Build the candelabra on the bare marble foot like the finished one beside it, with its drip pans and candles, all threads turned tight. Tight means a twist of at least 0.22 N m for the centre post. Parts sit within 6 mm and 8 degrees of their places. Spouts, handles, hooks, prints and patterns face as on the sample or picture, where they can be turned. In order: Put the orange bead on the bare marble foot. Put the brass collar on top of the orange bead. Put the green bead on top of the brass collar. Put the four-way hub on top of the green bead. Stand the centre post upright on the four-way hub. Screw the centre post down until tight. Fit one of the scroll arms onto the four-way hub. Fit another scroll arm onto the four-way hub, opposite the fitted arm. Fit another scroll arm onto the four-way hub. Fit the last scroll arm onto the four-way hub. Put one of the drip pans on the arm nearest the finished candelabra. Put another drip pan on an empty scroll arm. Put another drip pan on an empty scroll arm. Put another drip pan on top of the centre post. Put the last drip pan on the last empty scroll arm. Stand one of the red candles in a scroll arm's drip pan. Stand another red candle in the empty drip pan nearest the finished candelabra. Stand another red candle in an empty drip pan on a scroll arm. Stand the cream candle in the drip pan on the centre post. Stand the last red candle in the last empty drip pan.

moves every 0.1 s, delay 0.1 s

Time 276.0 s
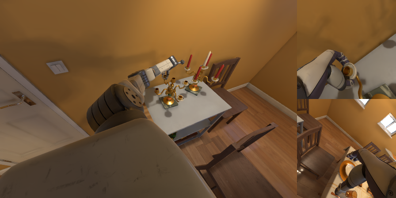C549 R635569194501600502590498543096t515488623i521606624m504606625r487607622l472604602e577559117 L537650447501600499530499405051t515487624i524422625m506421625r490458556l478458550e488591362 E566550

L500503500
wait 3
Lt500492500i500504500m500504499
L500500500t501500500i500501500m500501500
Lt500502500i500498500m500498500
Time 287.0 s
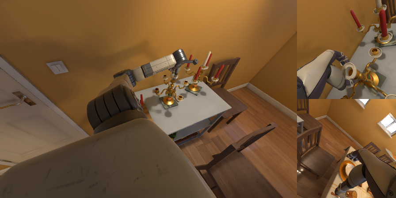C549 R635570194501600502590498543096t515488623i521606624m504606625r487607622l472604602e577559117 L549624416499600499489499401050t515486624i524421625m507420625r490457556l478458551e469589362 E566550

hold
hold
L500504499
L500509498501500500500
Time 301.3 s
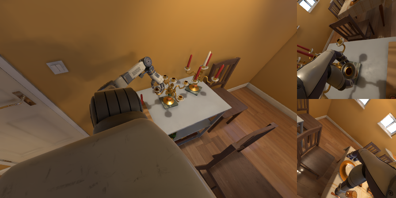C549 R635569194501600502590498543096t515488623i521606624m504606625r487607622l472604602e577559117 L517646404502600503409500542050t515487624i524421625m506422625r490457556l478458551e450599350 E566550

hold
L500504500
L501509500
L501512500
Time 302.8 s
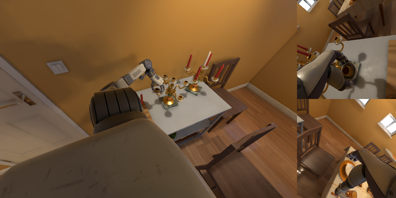C549 R635569194501600502590498543096t515488623i521606624m504606625r487607622l472604602e577559117 L518650404502600503409500542057t515491624i524418625m506418626r490457556l478458551e451600349 E566550

Lt500504500i500495500m500494500r500501505l500501504
Lr500501503l500501503
Lr500499504l500499504
Ll501501504
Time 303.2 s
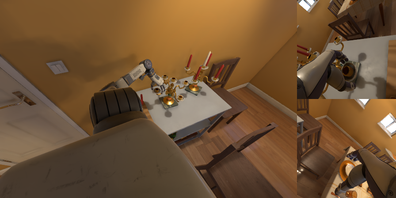C549 R635569194501600502590498543096t515488623i521606624m504606625r487607622l472604602e577559117 L518650404502600503409500542070t514496624i524411625m506410625r490459561l478460555e451600349 E566550

Lr500499503l501501504
Lr500500502
hold
L500498500r500501501
L500488500
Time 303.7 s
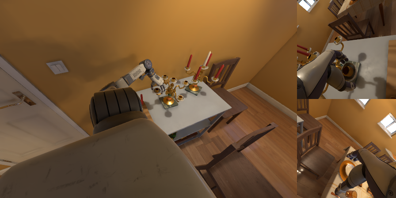C549 R635569194501600502590498543096t515488623i521606624m504606625r487607622l472604602e577559117 L518650404502600503409500542070t514496624i524411625m506410625r490458565l479461559e451600349 E566550

L499477500r500501501
L499471499
L499474499
L500483500
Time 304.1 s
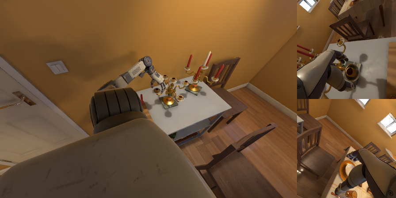C549 R635569194501600502590498543096t515488623i521606624m504606625r487607622l472604602e577559117 L517642403502600504409500542070t514496624i524411625m506410625r490459566l479461559e449598350 E566550

hold
hold
hold
hold
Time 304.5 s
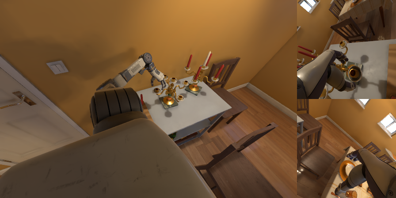C549 R635569194501600502590498543096t515488623i521606624m504606625r487607622l472604602e577559117 L517639403502600503409500542070t514496624i524411625m506410625r490459566l479461559e449597351 E566550

L496505489505494502500t501488500i500512500m500512500
L491511479509488504500
L487514471512485505500t500488500i500512500m500512500
L487512471513484505500t500490500i500512500m500512500
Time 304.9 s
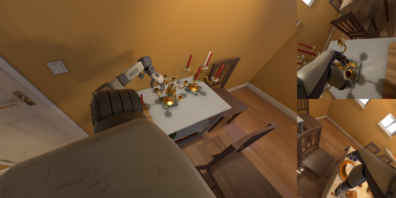C549 R635569194501600502590498543096t515488623i521606624m504606625r487607622l472604602e577559117 L514642397496599513405493530047t515485624i524423625m506422626r490459566l479461559e441601342 E566550

L488512472513484505500t500491500i500505500m500505500
L488513474513484505500t500492500i500505500m500506500
L489511479512484505500t500497500
L489509483512484505500
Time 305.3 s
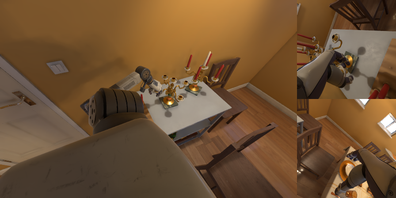C549 R635569194501600502590498543096t515488623i521606624m504606625r487607622l472604602e577559117 L509647387484594530402482503030t515476625i524431625m506431626r490459566l479461559e431606327 E566550

L489507487512484504500t500495499i499505499m500504499r500500499l500500499
L489506490513484505500t500499500i500501500m500501500r500500501l501500500
L489504492513483505500r500500501l500500501
L489503495513484505500r500500501l500500501
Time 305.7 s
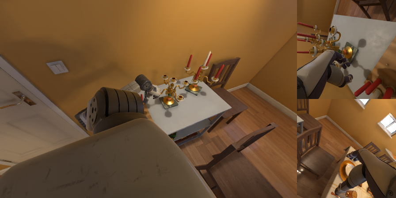C549 R635569194501600502590498543096t515488623i521606624m504606625r487607622l472604602e577559117 L504649384472588539404478481026t515474624i524433625m506433625r490460566l479461560e430611316 E566550

L489503497513484505500
L489502500513484506500
L490502501513484506500
L490503504513484505500
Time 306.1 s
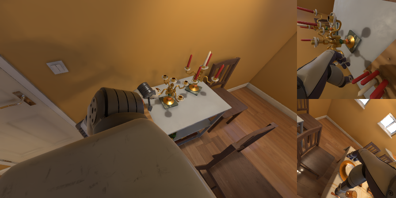C549 R635569194501600502590498543096t515488623i521606624m504606625r487607622l472604602e577559117 L499649384455577546414477454027t515475624i524432625m506432626r490460566l479461560e433617307 E566550

L490505506513483505500
L489506508513483505500
L490508511513484506500
L489510514513484506500
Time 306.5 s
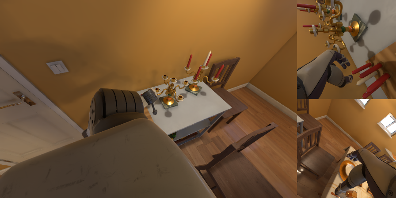C549 R635569194501600502590498543096t515488623i521606624m504606625r487607622l472604602e577559117 L495651387442567547426481435027t515475624i524432625m506432626r490460566l479461560e440623301 E566550

L490514519513484506500
L490516523513484505500
L490518526513484505500
L490518528513484505500
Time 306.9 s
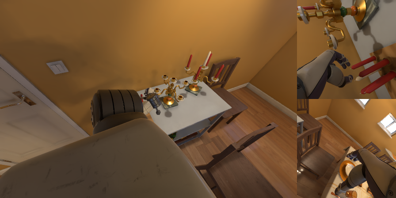C549 R635569194501600502590498543096t515488623i521606624m504606625r487607622l472604602e577559117 L490657395428554543444489418027t515475624i524432625m506432626r490460566l479461560e451628300 E566550

L490518527512484505500
L491516524511486505500
L494510516507491503500
hold
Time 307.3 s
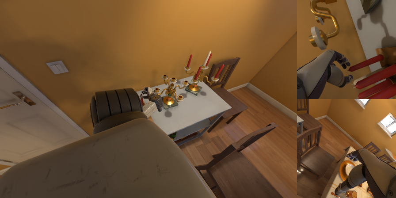C549 R635569194501600502590498543096t515488623i521606624m504606625r487607622l472604602e577559117 L487662404417544535460499408027t515475624i524432625m506432626r490460566l479461560e461631304 E566550

hold
hold
hold
hold
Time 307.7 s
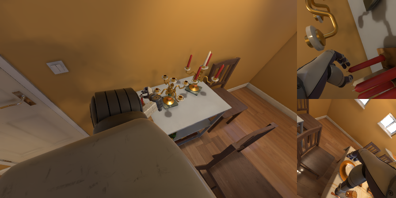C549 R635569194501600502590498543096t515488623i521606624m504606625r487607622l472604602e577559117 L487662404417544535460499408027t515475624i524432625m506432626r490460566l479461560e461631305 E566550

L500511500
L500521500
L500526499501500500500
L501523499
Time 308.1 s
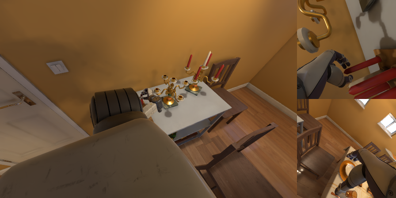C549 R635569194501600502590498543096t515488623i521606624m504606625r487607622l472604602e577559117 L487668404417544535460499408027t515475624i524432625m506432626r490460566l479461560e462631304 E566550

L500520499
L500515500
L500509500
L500504500
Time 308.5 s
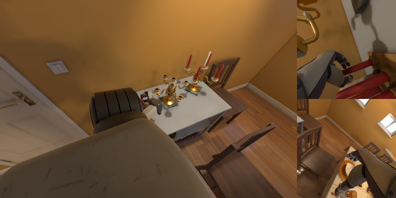C549 R635569194501600502590498543096t515488623i521606624m504606625r487607622l472604602e577559117 L486675404417544535461500408027t515475624i524432625m506432626r490460566l479461560e464632304 E566550

hold
hold
Lt500494500i500505500m500506500
hold
Li500506500m500506500
